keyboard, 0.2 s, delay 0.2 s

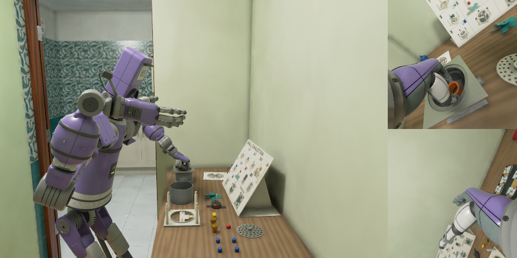R -78 75 877, 61 -2 79, 74 36 -57, 96, tips 15 -12 123, 21 106 124, 4 106 125, -13 107 122. L -64 555 1687, 4 100 0, -100 4 -3, 19, tips 15 -22 124, 15 -69 125, 6 -45 63, -10 -43 55. Base. Camera 1455, 0 16 99, 100 1 0

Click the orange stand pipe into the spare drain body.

L> z5 thumb 0 2 0 index 0 -3 0
